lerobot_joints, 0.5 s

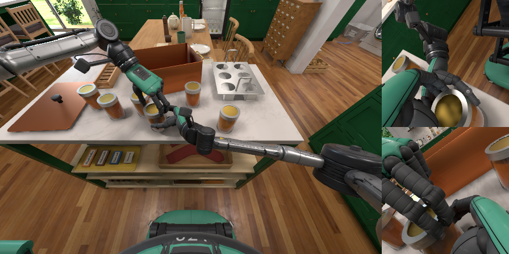R joints 59 33 -82 115 -11 -40 148, 474 129 53, 15 93 -34, 99 -16 -1, 58, tips 15 11 124, 24 84 125, 6 84 125, -10 42 56, -22 42 51. L joints 101 48 -91 90 128 -81 -79, 476 133 103, 0 -1 -100, 47 88 0, 62, tips 14 -9 124, 23 -87 126, 6 -86 125, -10 -43 56, -22 -42 51. Torso joints 215. Base. Head 0 43. Camera 150 0 416, 61 0 -79, 0 -100 0
{"right_j1.pos": 58.6, "right_j2.pos": 33.5, "right_j3.pos": -82.3, "right_j4.pos": 114.8, "right_j5.pos": -11.3, "right_j6.pos": -39.5, "right_j7.pos": 148.2, "right_grip.pos": 60, "right_thumb_x.pos": 15.1, "right_thumb_y.pos": 11.1, "right_thumb_z.pos": 124.4, "right_index_x.pos": 24.0, "right_index_y.pos": 83.8, "right_index_z.pos": 125.4, "right_middle_x.pos": 6.4, "right_middle_y.pos": 84.5, "right_middle_z.pos": 124.8, "right_ring_x.pos": -10.4, "right_ring_y.pos": 42.0, "right_ring_z.pos": 56.0, "right_little_x.pos": -22.1, "right_little_y.pos": 41.9, "right_little_z.pos": 50.9, "left_j1.pos": 101.2, "left_j2.pos": 47.6, "left_j3.pos": -91.4, "left_j4.pos": 89.7, "left_j5.pos": 127.7, "left_j6.pos": -81.3, "left_j7.pos": -79.1, "left_grip.pos": 65, "left_thumb_x.pos": 14.1, "left_thumb_y.pos": -8.9, "left_thumb_z.pos": 124.3, "left_index_x.pos": 23.3, "left_index_y.pos": -86.7, "left_index_z.pos": 125.8, "left_middle_x.pos": 6.3, "left_middle_y.pos": -86.2, "left_middle_z.pos": 125.4, "left_ring_x.pos": -10.4, "left_ring_y.pos": -43.0, "left_ring_z.pos": 56.0, "left_little_x.pos": -22.2, "left_little_y.pos": -42.3, "left_little_z.pos": 50.8, "t1.pos": 214.7, "forward.pos": 0.0, "left.pos": 0.0, "turn_left.pos": 0.0, "pan.pos": 0.1, "tilt.pos": 43.1}

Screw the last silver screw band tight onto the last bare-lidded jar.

{"right_j1.pos": 58.9, "right_j2.pos": 33.5, "right_j3.pos": -82.3, "right_j4.pos": 114.8, "right_j5.pos": -10.9, "right_j6.pos": -39.6, "right_j7.pos": 148.1, "right_grip.pos": 45, "right_thumb_x.pos": 18.3, "right_thumb_y.pos": 48.0, "right_thumb_z.pos": 115.2, "right_index_x.pos": 22.1, "right_index_y.pos": 66.2, "right_index_z.pos": 123.5, "right_middle_x.pos": 5.4, "right_middle_y.pos": 65.8, "right_middle_z.pos": 121.2, "right_ring_x.pos": -10.7, "right_ring_y.pos": 42.2, "right_ring_z.pos": 55.9, "right_little_x.pos": -21.6, "right_little_y.pos": 41.5, "right_little_z.pos": 51.2, "left_j1.pos": 105.2, "left_j2.pos": 27.8, "left_j3.pos": -97.9, "left_j4.pos": 73.6, "left_j5.pos": 124.2, "left_j6.pos": -111.6, "left_j7.pos": -130.1, "left_grip.pos": 49, "left_thumb_x.pos": 18.1, "left_thumb_y.pos": -32.6, "left_thumb_z.pos": 121.2, "left_index_x.pos": 22.4, "left_index_y.pos": -75.7, "left_index_z.pos": 125.1, "left_middle_x.pos": 6.6, "left_middle_y.pos": -73.6, "left_middle_z.pos": 123.4, "left_ring_x.pos": -10.7, "left_ring_y.pos": -42.5, "left_ring_z.pos": 55.8, "left_little_x.pos": -21.8, "left_little_y.pos": -42.3, "left_little_z.pos": 50.6, "t1.pos": 213.8, "forward.pos": -0.1, "left.pos": -0.2, "turn_left.pos": 0.0, "pan.pos": 0.1, "tilt.pos": 43.1}
